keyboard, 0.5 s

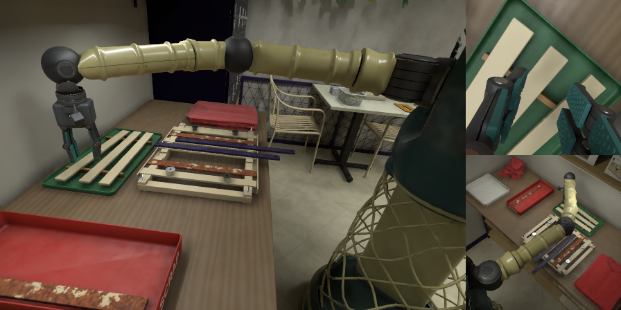R -385 364 606, 0 100 0, -96 0 -28, 44. Base. Camera 457, 4 49 87, 100 -8 0

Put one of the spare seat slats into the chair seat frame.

> a28 f8 w97 e19
